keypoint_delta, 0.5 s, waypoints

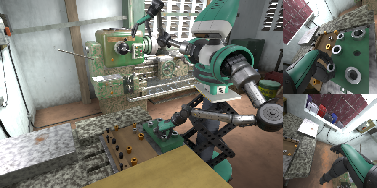R 4 97 1168, 0 100 0, -99 0 -11, 96, tips 15 -12 123, 21 106 124, 4 106 125, -13 107 122, -28 104 102. L 128 609 742, 0 100 1, 94 0 -34, 26, tips 15 -26 124, 24 -68 126, 6 -67 125, -10 -43 56, -22 -42 51. Base. Camera 683, 0 42 91, 100 1 0

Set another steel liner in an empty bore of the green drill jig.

R499500500 L500503500486500504514501494t501492498i499506499m500504499r500500500l500500500 B500500500
